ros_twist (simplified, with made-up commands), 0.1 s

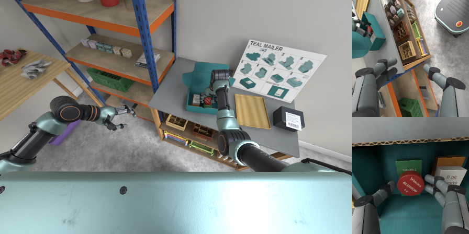R 616 -213 43, 15 -2 -99, 15 99 0, 60, tips 0 -39 145, 12 38 147, -12 38 147. L 400 228 173, 28 -50 -82, -56 61 -56, 55, tips 0 37 146, 12 -35 146, -12 -35 146. Base. Head 0 60. Camera 120 1 687, 50 0 -87, 0 -100 0

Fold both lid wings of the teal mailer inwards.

right_twist: {linear: {x: -0.001, y: -0.004, z: 0.100}, angular: {x: 0.00, y: 0.00, z: 0.00}}
right_gripper: {position: 0.061}
right_thumb: {thumb_x: 0.000, thumb_y: 0.000, thumb_z: 0.000}
right_index: {index_x: 0.000, index_y: 0.000, index_z: 0.000}
right_middle: {middle_x: 0.000, middle_y: 0.000, middle_z: 0.000}
left_twist: {linear: {x: 0.000, y: 0.000, z: 0.000}, angular: {x: 0.00, y: 0.00, z: 0.00}}
left_gripper: {position: 0.055}
left_thumb: {thumb_x: 0.000, thumb_y: 0.000, thumb_z: 0.000}
left_index: {index_x: 0.000, index_y: 0.000, index_z: 0.000}
left_middle: {middle_x: 0.000, middle_y: 0.000, middle_z: 0.000}
cmd_vel: {linear: {x: 0.000, y: 0.000}, angular: {z: 0.00}}
head: {pan: 0.00, tilt: 0.00}
